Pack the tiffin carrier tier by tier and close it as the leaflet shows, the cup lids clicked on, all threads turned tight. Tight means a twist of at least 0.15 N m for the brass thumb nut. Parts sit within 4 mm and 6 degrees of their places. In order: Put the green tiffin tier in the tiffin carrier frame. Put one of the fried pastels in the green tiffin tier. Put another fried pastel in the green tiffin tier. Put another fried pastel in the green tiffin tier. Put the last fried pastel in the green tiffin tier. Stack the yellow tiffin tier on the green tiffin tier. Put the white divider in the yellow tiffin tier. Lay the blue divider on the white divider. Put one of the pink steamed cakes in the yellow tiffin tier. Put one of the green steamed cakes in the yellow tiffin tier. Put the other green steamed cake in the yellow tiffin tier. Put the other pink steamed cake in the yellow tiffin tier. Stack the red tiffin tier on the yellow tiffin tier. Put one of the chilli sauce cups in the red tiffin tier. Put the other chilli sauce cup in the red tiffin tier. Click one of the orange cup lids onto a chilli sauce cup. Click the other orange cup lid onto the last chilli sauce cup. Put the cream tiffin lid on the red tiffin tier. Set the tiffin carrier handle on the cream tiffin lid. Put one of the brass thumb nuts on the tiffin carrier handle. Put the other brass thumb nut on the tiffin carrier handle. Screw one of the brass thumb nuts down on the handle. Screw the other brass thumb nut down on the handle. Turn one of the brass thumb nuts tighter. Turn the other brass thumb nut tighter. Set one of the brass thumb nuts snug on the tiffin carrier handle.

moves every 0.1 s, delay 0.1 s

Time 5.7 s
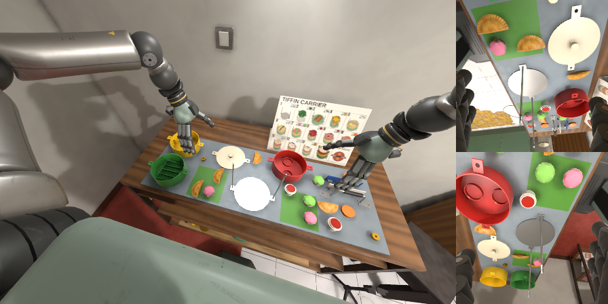C551 R587606322463593507498506400126t500425645i523574647m500574647r477574647e634524244 L471606355535593487550494586126t500576645i523426647m500426647r477426647e391525313 E516551

L500497496
hold
E497500
E481502
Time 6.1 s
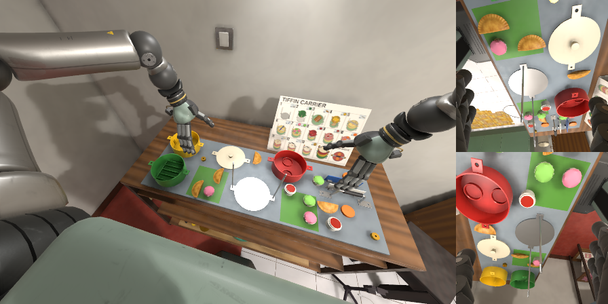C551 R587606322463593507498507400126t500425645i523574647m500574647r477574647e634525245 L471605355535593487550493586126t500576645i523426647m500426647r477426647e390525314 E516551

E457504
E439505
E441505
L500499498 E460503
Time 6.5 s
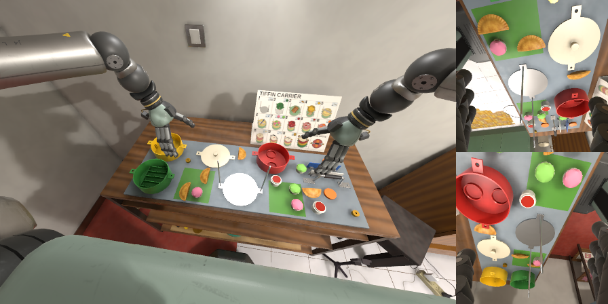C552 R570605337463593500515507401126t500425645i523574647m500574647r477574647e630524269 L450605348537593493534493594126t500576645i523426647m500426647r477426647e377525293 E506552

hold
hold
hold
hold
